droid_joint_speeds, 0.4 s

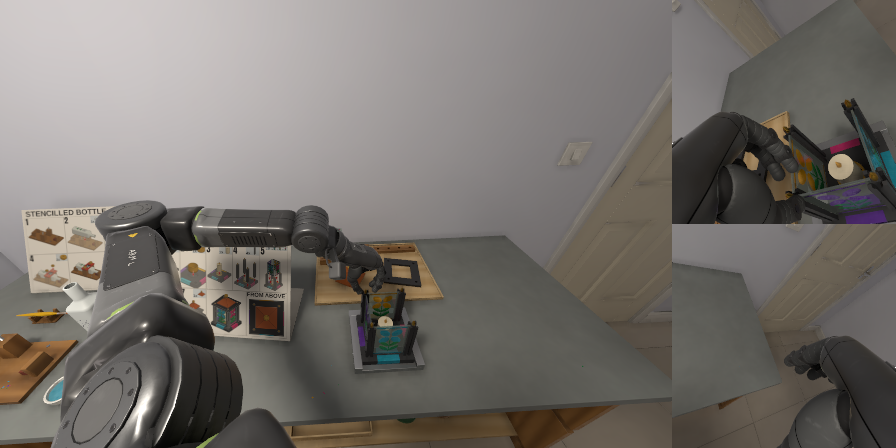R joints 118 32 -60 99 83 -115 64, 417 -127 522, 0 0 -100, 100 0 0, 96, tips 15 -12 123, 21 106 124, 4 106 125, -13 107 122, -28 104 102. L joints 114 86 -115 131 76 -48 22, 387 278 202, 5 -5 -100, -88 48 -7, 20, tips 15 -29 124, 24 -64 125, 6 -64 125, -10 -41 66, -22 -39 59. Torso joints 298. Base. Head 44 31. Camera 74 64 630, 59 59 -54, 70 -72 -2

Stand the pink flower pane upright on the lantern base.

[0.00, 0.00, 0.00, 0.00, 0.00, 0.00, 0.00, 0.00, 0.000, 0.000, 0.000, 0.000, 0.000, 0.000, 0.000, 0.000, 0.000, 0.000, 0.000, 0.000, 0.000, 0.000, 0.000, -0.05, -0.04, 0.15, -0.56, -0.08, -0.22, 0.34, 0.78, 0.000, 0.000, 0.000, 0.000, 0.000, 0.000, 0.000, 0.000, 0.000, 0.000, 0.000, 0.000, 0.000, 0.000, 0.000, 0.000, 0.000, 0.000, 0.000, 0.00, 0.00]
